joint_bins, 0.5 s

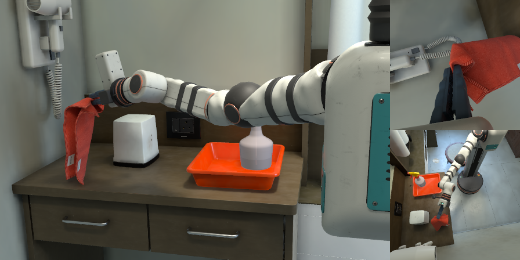R joints 64 40 27 -146 20 67, 681 -549 1005, 85 -47 -24, -25 4 -97, 4. Torso joints 687. Camera 130 547 1204, 25 -94 -23, -97 -25 -3

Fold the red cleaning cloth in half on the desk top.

64 161 214 125 207 169 0 128
